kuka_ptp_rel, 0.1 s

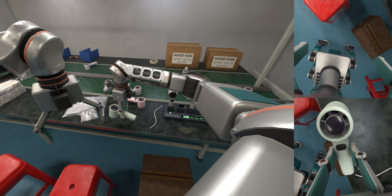R joints 79 34 -73 80 -142 115 -33, 647 -253 108, 3 3 -100, 62 -78 0, 32. L joints 104 7 -83 89 -123 122 -139, 495 -22 272, 0 0 -100, 0 -100 0, 144. Torso joints 251. Camera 135 -51 602, 66 -47 -59, -58 -81 0

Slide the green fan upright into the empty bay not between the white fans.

R: PTP_REL {A1 0.06, A2 0.02, A3 -0.02, A4 0.04, A5 0.02, A6 0.05, A7 0.00}
R: GRIP(0.0)
L: PTP_REL {A1 0.00, A2 0.02, A3 0.01, A4 0.05, A5 0.00, A6 0.00, A7 0.02}
